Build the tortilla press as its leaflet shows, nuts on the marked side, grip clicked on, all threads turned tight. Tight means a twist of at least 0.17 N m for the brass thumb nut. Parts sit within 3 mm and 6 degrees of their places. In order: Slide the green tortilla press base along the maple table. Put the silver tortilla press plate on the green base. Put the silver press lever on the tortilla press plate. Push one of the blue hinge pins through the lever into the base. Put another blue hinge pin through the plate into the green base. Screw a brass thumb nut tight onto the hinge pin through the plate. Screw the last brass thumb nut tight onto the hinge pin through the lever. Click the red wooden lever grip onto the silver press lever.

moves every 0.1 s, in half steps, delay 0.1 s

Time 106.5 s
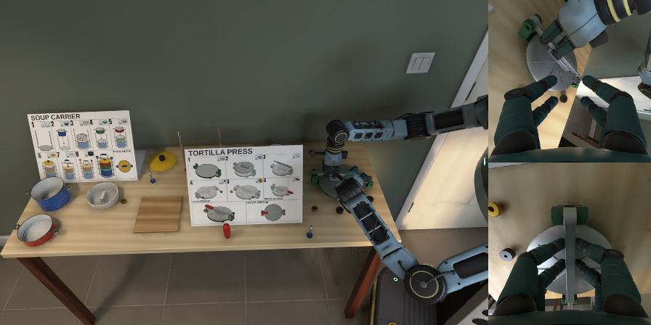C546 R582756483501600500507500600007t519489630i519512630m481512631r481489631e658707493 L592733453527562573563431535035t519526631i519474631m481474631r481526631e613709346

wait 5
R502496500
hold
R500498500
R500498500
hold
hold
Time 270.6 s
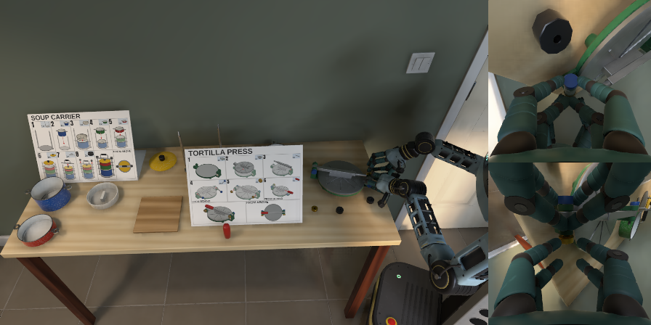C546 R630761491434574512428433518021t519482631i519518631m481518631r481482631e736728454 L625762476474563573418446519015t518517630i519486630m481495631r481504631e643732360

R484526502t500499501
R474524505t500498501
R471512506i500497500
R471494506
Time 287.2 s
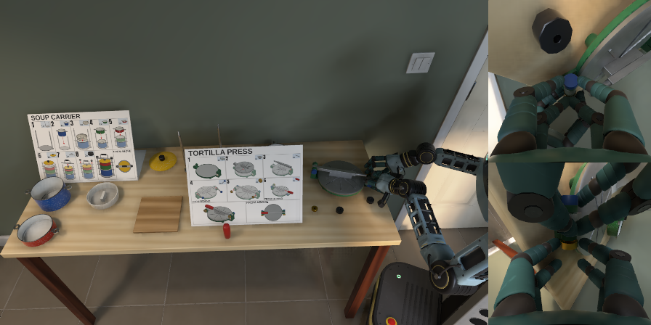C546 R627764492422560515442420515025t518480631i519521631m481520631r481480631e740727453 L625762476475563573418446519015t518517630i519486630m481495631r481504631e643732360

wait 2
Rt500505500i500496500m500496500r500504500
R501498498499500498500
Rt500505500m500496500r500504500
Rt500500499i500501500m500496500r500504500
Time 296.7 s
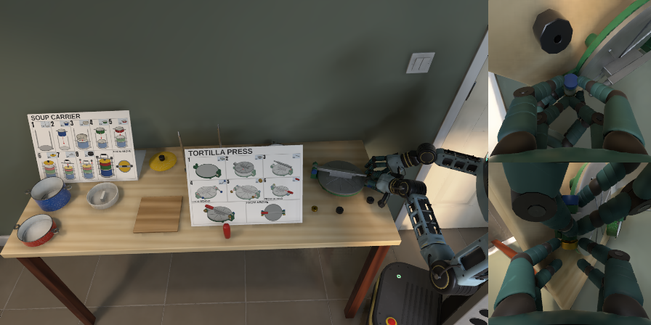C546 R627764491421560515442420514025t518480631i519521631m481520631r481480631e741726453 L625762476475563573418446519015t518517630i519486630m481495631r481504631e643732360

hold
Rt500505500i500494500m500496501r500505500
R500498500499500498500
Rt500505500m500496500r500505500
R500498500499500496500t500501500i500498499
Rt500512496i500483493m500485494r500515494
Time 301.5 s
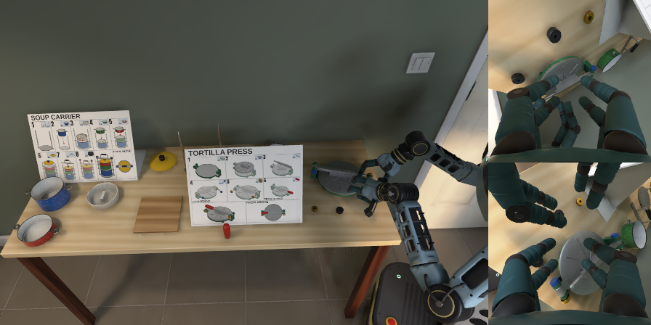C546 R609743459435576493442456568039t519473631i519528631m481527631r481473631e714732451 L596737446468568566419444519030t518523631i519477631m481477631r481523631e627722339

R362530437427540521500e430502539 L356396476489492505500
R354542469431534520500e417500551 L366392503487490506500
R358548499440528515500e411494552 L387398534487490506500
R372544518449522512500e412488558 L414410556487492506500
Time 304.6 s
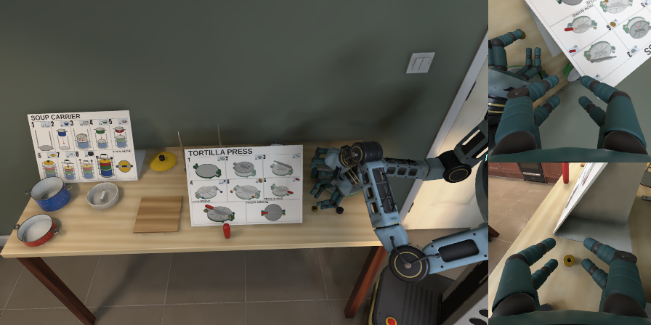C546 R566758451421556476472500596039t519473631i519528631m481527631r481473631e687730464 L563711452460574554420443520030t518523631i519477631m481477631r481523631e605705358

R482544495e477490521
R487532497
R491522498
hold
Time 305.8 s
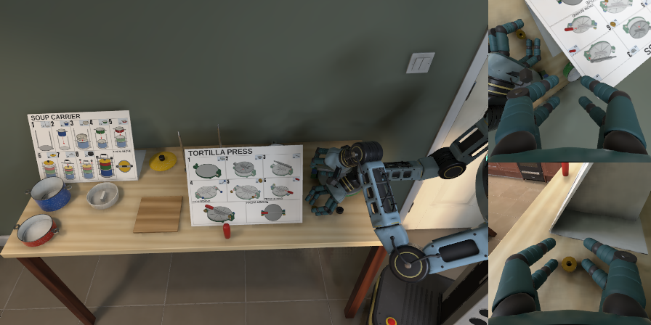C546 R563765450420556477472500596039t519473631i519528631m481527631r481474631e683728467 L563711452460574554420443520030t518523631i519477631m481477631r481523631e605705358

Rt500505500
R502504499t500505500i500496500m500495500r500504500
Rt500505500i500496500m500495500r500504500 L502498499
Rt500505500m500495500r500504501
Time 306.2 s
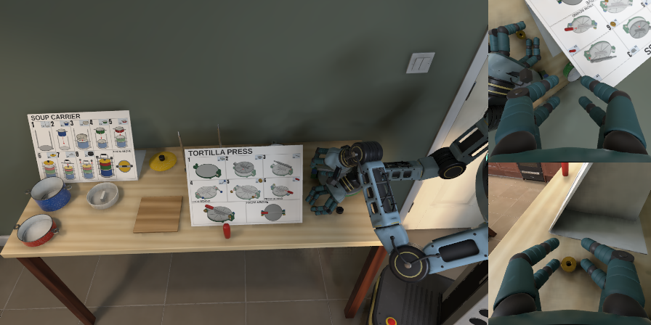C546 R563765450420556477472500596029t519478631i519524631m481525631r481477631e683728467 L563711452460574554420443520030t518523631i519477631m481477631r481523631e605705358

Rt500505500i500496501m500494500r500504501
Rt500505500i500496501r500505500
Rt500505500m500494500r500506500
Rt500505500i500495500m500494500r500506500
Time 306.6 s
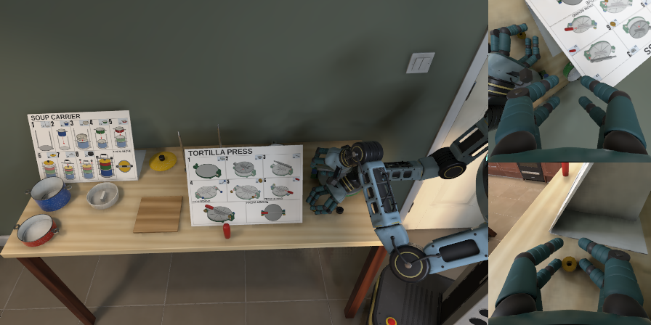C546 R563765450420556477472500596019t519485631i519520631m481523632r481480632e683728467 L563710452460574554420443520030t518523631i519477631m481477631r481523631e605705358

Rt500505500i500494500m500493500r500506500
Rt500505500i500494500m500493499r500507499
Rt500505500i500494500m500492499r500507499
R502504499500498500500t500505500i500494500m500497499r500502499
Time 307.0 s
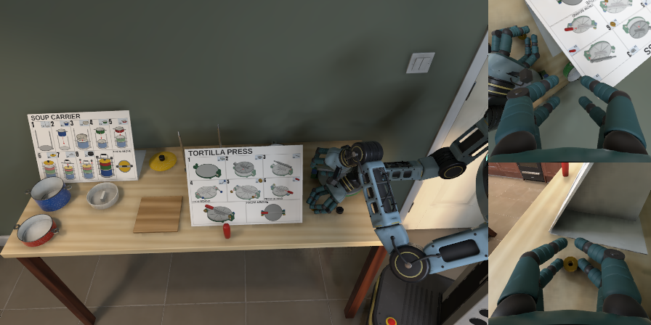C546 R563765450420556477472500596007t519490631i519514631m481520632r481483632e683728467 L563710452460574554420443520030t518523631i519477631m481477631r481523631e605705358

Rt500504500i500494500
Ri500494500
Rt500502499i500496498m500494498r500506498
R502504499t500509495i500486493m500482494r500517494
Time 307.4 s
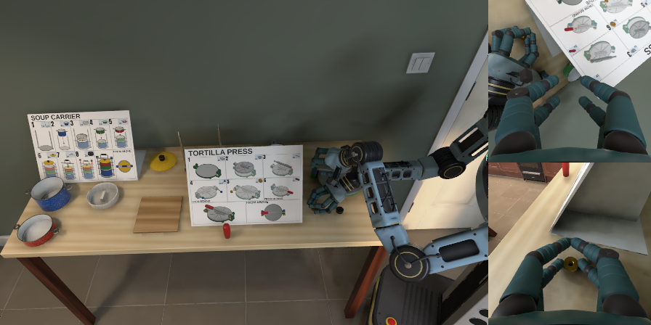C546 R563765450420556476471500596000t519495632i519508632m481520632r481483632e683728467 L563710452460574554420443520030t518523631i519477631m481477631r481523631e605705358

Rt500504497i500494496m500490497r500509497
R502502499t500503499i500496498m500492498r500507498
R502496501
R502486501
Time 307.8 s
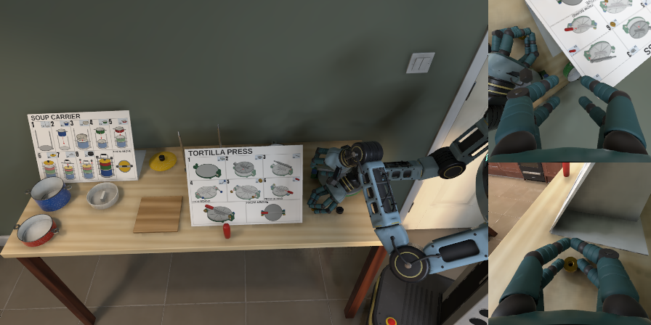C546 R563765450420556476471500596000t519495631i519508631m481519632r481484631e683728467 L563710452460574554420443520030t518523631i519477631m481477631r481523631e605705358

R502472501t500502499i500496498
R502458499
R504452499i500496498
R502456499
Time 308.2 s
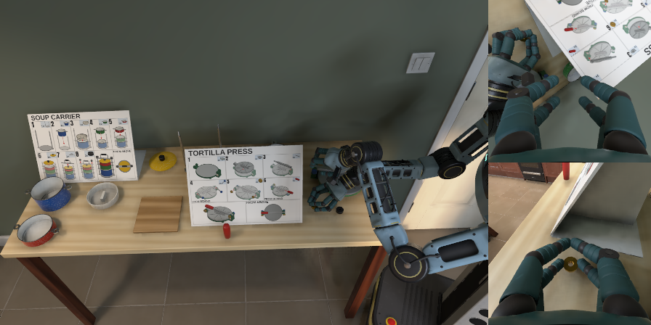C546 R563761450421556476471500596000t519495631i519508631m481519632r481484632e683728467 L563710452460574554420443520030t518523631i519477631m481477631r481523631e605705358

R502464499
hold
hold
hold
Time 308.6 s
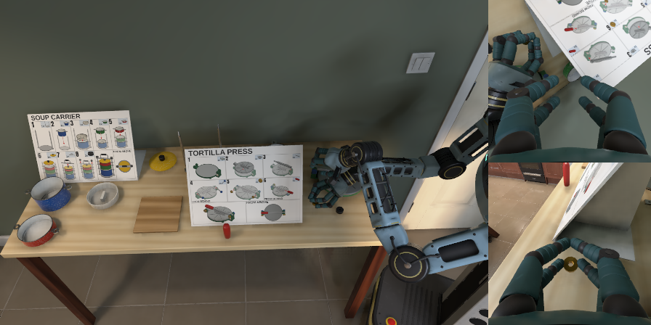C546 R563756450421556476471500596000t519495631i519508631m481519632r481484632e683728467 L563710452460574554420443520030t518523631i519477631m481477631r481523631e605705358

Ri500497499
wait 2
R515498494498502501500i500497498 L504498513t500502500i500498500m500498500r500502500
R531500485496502499500 L507498531
R562502470491504498500 L510500564
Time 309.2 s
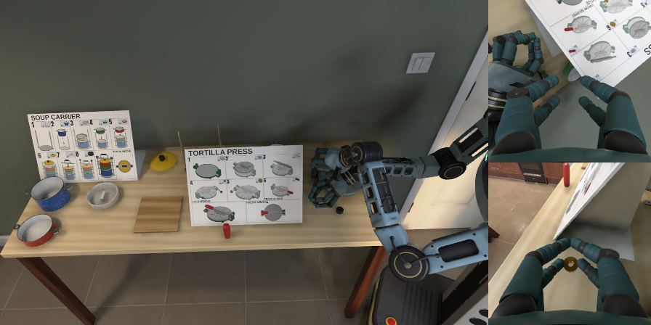C546 R563756450420556476471500596000t519495631i519508631m481519632r481484632e684728467 L563710452460574554420443520030t518523631i519477631m481477631r481523631e605705358

R594502459489506497500 L512508592
R631502457482510495500 L511526620
R656500462477512494500 L510550630
R673498478475514493500e664510468 L507582619
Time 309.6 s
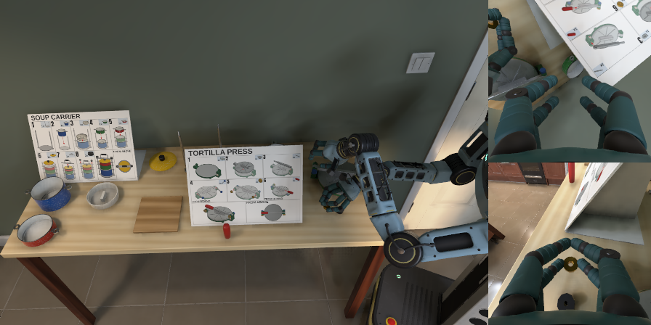C546 R575756444421556475474506596000t519495631i519509630m481519632r481484632e696732462 L564712465460575553420443520034t518525631i519475631m481475631r481525631e605703369

R679496495471516492500 L504610595501500504500
R680492518468516488500 L504636559
R675488540463518488500 L508652529
R667484563461520486500i500496499 L516648506
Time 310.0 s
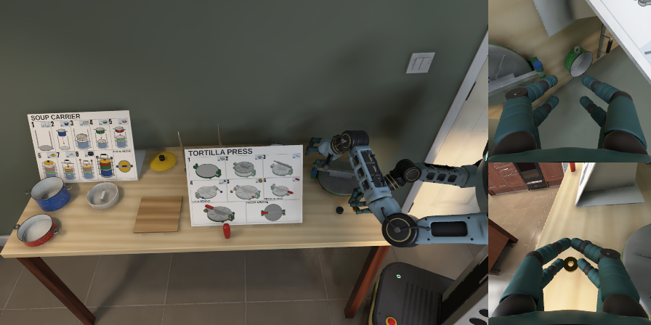C546 R602756443421555474483521596000t519495631i519509630m481519632r481484632e722733457 L564727481460575553420443520034t518525631i519475631m481475631r481525631e609704381

R657482585456522485500 L525634493
R636480607451526483500 L528600490
R613480626446528480500 L526568490
R576480645441532475500 L517538493
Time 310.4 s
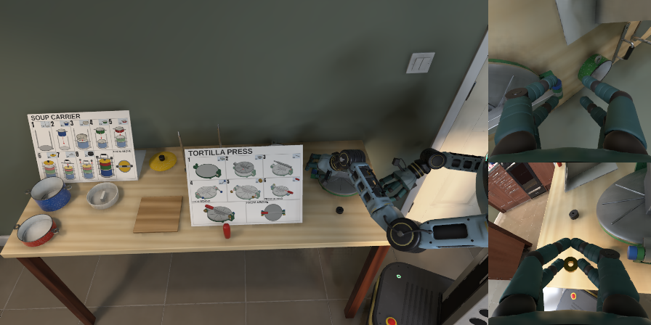C546 R628754455422555470497544590000t519495631i519508631m481519632r481484632e747724462 L567748482459574553421442520034t518525631i519475631m481475631r481525631e614711380

R538480658436536472500 L509518495
R491482660432538472500e451524578
R448486656431540470500
R409490640431540470500
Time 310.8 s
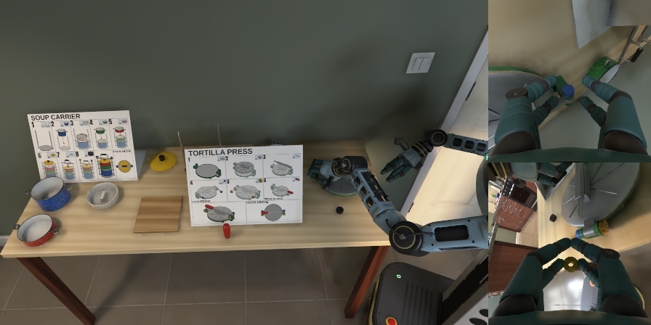C546 R636751478424556466520570569000t519495631i519508631m481519632r481484632e751722473 L569753481459574554421442520034t518525631i519475631m481475631r481525631e615713379

R379494624435538469500 L501500498
R357498603439536469500
R341500584444534470500
R331504564446534472500
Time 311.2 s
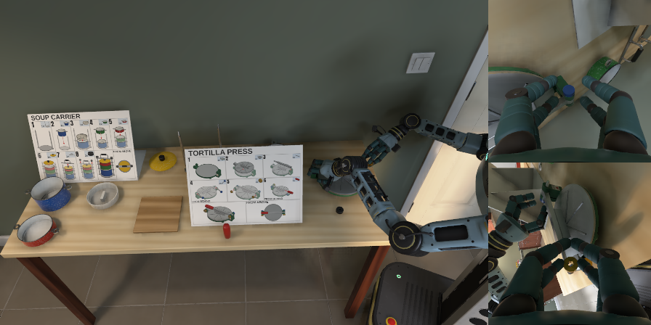C546 R620751499426554460543584534000t519495631i519508631m481519632r481484632e729729486 L569753481459574553421442520034t518525631i519475631m481475631r481525631e615713379

R327506549450532470500
R335508532455528473500
R350506522462526475500
R385506512474520482500
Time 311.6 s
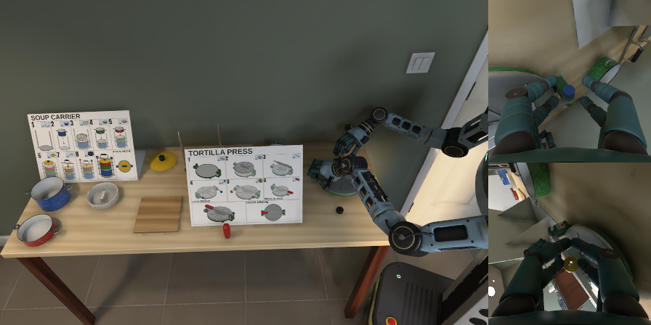C546 R593752508428553456559581501000t519495631i519508631m481519632r481484632e699727494 L569753481459574553421442520034t518525631i519475631m481475631r481525631e615713379

R423502505482514488500
R456502500492508492500
R479500500
hold
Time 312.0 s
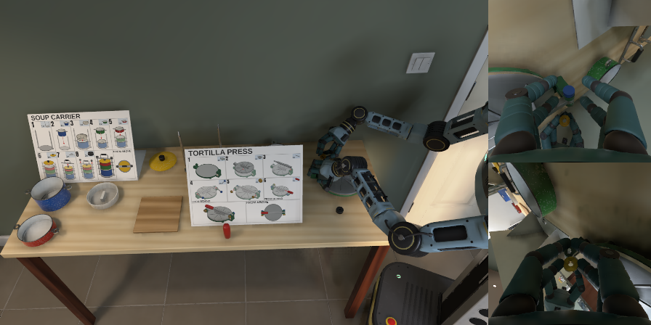C546 R578753510429553454565574485000t519495631i519508631m481519632r481484632e683721496 L569753481459574554421442520034t518525631i519475631m481475631r481525631e615713379

R498500499500502500500
R499498498
hold
hold
hold
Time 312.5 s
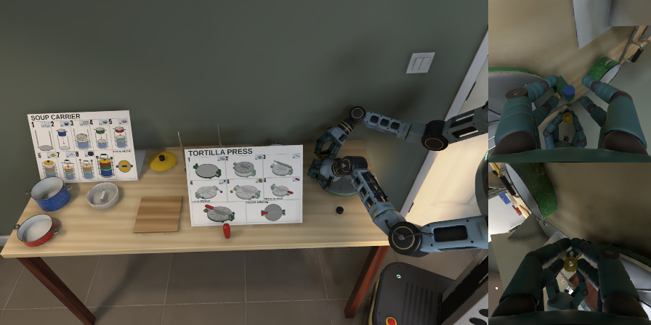C546 R576753510429554455566574484000t519495631i519508631m481519632r481484632e682720496 L569753481459574554421442520034t518525631i519475631m481475631r481525631e615713379

hold
hold
hold
R501498496
L501498496
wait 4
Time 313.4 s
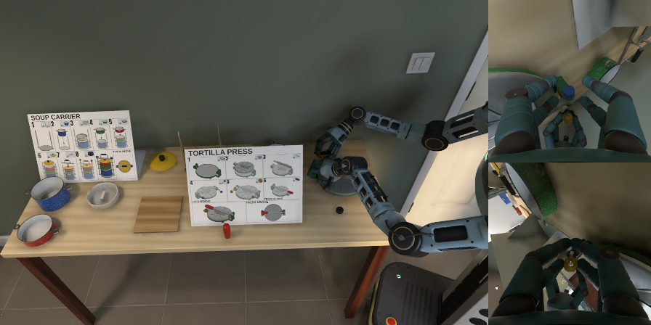C546 R576753510429554455566574484000t519495631i519508631m481519632r481484632e682720496 L569753481459574554421442520034t518525631i519475631m481475631r481525631e615713379

L500500500
L498504501500498500500
L496510501
L492514502
L490518503
L490518503
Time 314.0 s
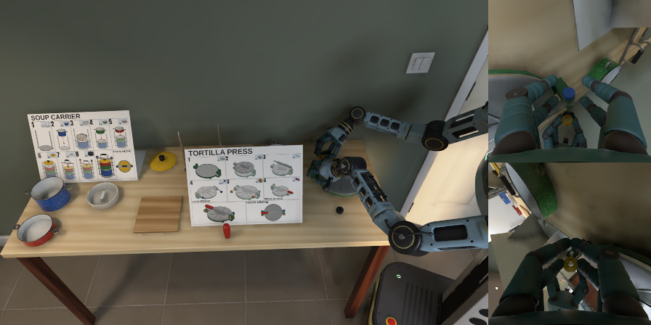C546 R576753510429554455566574484000t519495631i519508631m481519632r481484632e682720496 L568755482459574553421442519034t518525631i519475631m481475631r481525631e615713379

L492516502
L494512502
hold
hold
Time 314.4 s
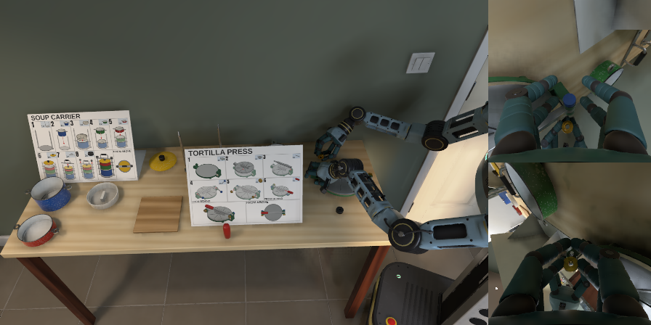C546 R576753510429554455566574484000t519495631i519508631m481519632r481484632e682720496 L566758482459574553421442519034t518525631i519475631m481475631r481525631e616712381

hold
Rt500501499
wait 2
Rt500502499i500497498 Lt500495500i500505500m500506500r500494500
hold
Lt500495500i500505500
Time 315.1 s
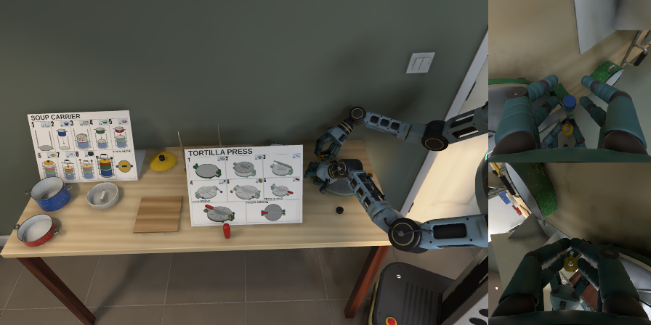C546 R576753510429554455566574484000t519495630i519508630m481519632r481484632e682720496 L566758483459574553421442519030t518523631i519477631m481477631r481523631e616712381

Ri500497499 Lt500495500i500505500m500506500r500494500
Lt500495500i500505500m500506500r500494500
Lt500495500i500505500r500494500
Lt500495500i500505500m500500499r500499500
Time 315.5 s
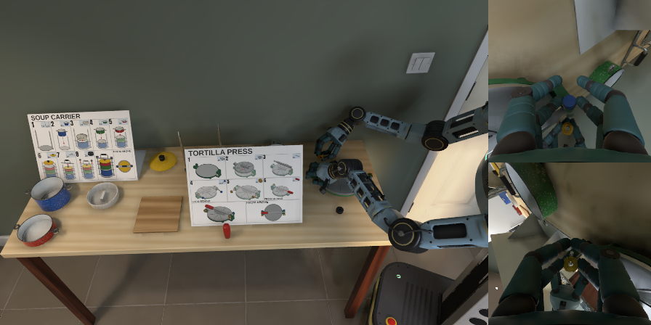C546 R576753510429554455566574484000t519495630i519508630m481519632r481484632e682720496 L566758483459574553421442519018t518517631i519482631m481482632r481517632e616712381

Lt500495500i500505500m500500499r500500499
Lt500495500i500505500
Lt500495500i500505500r500499499
Lt500495500i500505500
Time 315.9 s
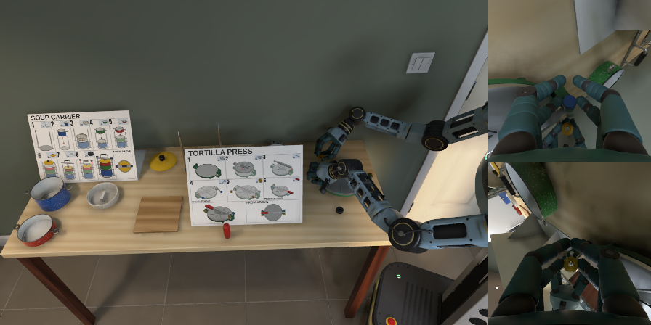C546 R576753510429554455566574484000t519495630i519508630m481519632r481484632e682720496 L566758483459574553421442519007t518511631i519488631m481482631r481518632e616712381

Lt500495500i500505500
Lt500495500i500505500
Lt500498499i500504499m500504499r500495499
Lt500490494i500516491m500518493r500481492
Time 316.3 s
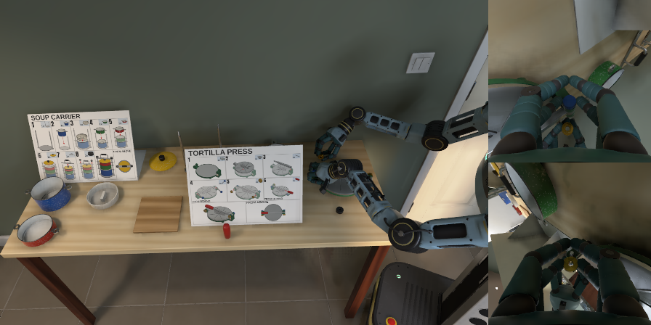C546 R576753510429554455566574484000t519495630i519508630m481519632r481484632e682720496 L566758483459574553421442519000t518506631i519492632m481482631r481518631e616712381

Ri500496499 Lt500487492i500521487m500523490r500477489
Lt500494497i500510495m500512496r500488496
Lt500501500i500501499m500504499r500496499
hold
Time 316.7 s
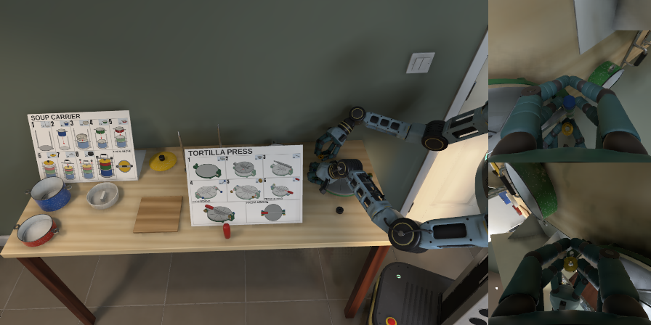C546 R576753510429554455566574484000t519495630i519508631m481519632r481484632e682720496 L566758483459574553421442519000t518505630i519494630m481483631r481516631e616712381

hold
L502498499
hold
hold
hold
hold
Lt500498499
Li500503499
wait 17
Ri500497498
hold
hold
R499500498
R495504497500498500500
R487512497501496502500
